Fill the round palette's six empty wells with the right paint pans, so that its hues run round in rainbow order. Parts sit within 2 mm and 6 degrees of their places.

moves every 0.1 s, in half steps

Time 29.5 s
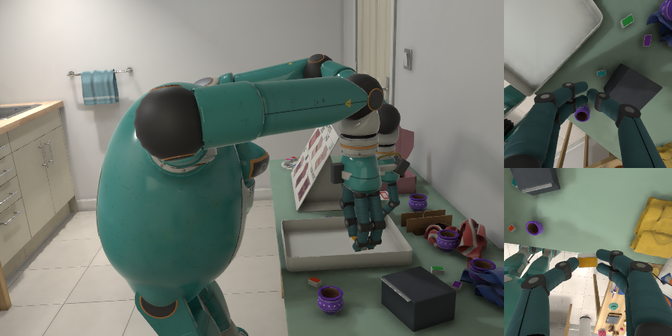C518 R542594425500600500520500402025t500478645i512520646m488520646e476534391 L572622509497600501565503424003t500510646i512489647m488491647e548543575

L500552500497580499500t500520500i500482500m500481500
L501550497497584499500
L501546494497586499500t500505499
L503544493497586499500i500498500
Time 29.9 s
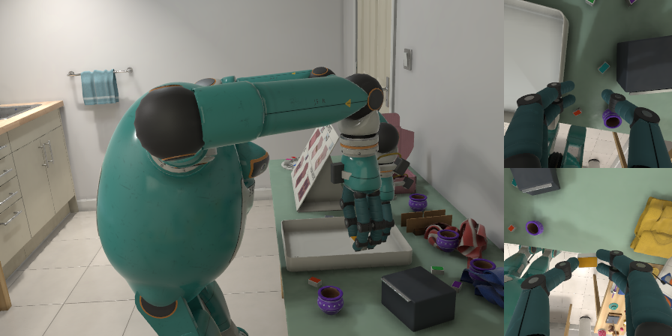C518 R542594425500600500520500402025t500478645i512520646m488520646e476534391 L572633509497600501507501400040t500529646i512472647m488473647e549552575

L505544490498586497500
L508542483498586497500
L510540475499584498500
L513542468499582498500
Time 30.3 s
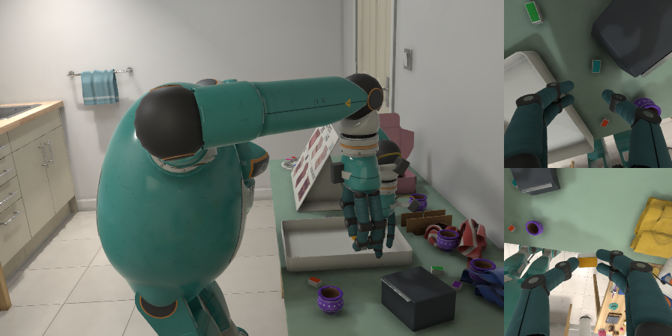C518 R542594425500600499520499402025t500478645i512520646m488520646e476534391 L574643505499600500445500416041t500530645i512471647m488472647e548560571

L517544466499574498500
L516544469499562498500
L509538480499536498500
L503528493499512498500
